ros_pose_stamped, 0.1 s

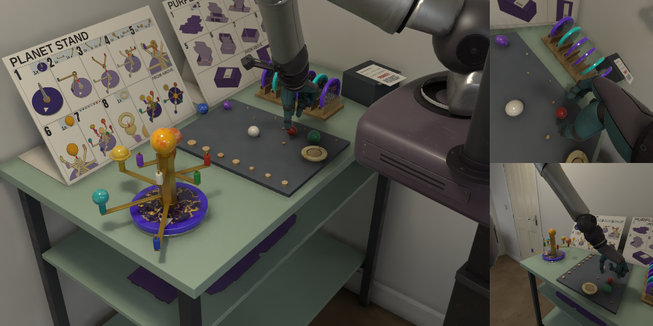R 509 -108 60, 0 1 -100, 46 -89 -1, 51, tips 15 14 125, 24 80 125, 6 79 125, -10 40 66, -21 39 59. Base. Camera -308 833 764, 60 -57 -56, -69 -72 0
pose: {position: {x: 0.5089, y: -0.1081, z: 0.0605}, orientation: {x: -0.971, y: -0.238, z: 0.000, w: 0.003}}
gripper: {position: 0.0508}
thumb: {thumb_x: 0.0151, thumb_y: 0.0136, thumb_z: 0.1248}
index: {index_x: 0.0242, index_y: 0.0795, index_z: 0.1253}
middle: {middle_x: 0.0060, middle_y: 0.0792, middle_z: 0.1252}
ring: {ring_x: -0.0095, ring_y: 0.0404, ring_z: 0.0660}
little: {little_x: -0.0213, little_y: 0.0392, little_z: 0.0594}
base: {forward: 0.0000, left: 0.0000, turn_left: 0.000}

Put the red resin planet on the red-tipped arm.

pose: {position: {x: 0.5085, y: -0.1115, z: 0.0595}, orientation: {x: -0.972, y: -0.236, z: 0.000, w: 0.002}}
gripper: {position: 0.0510}
thumb: {thumb_x: 0.0152, thumb_y: 0.0129, thumb_z: 0.1248}
index: {index_x: 0.0242, index_y: 0.0797, index_z: 0.1253}
middle: {middle_x: 0.0060, middle_y: 0.0798, middle_z: 0.1251}
ring: {ring_x: -0.0095, ring_y: 0.0404, ring_z: 0.0661}
little: {little_x: -0.0210, little_y: 0.0392, little_z: 0.0589}
base: {forward: 0.0000, left: -0.0001, turn_left: 0.000}
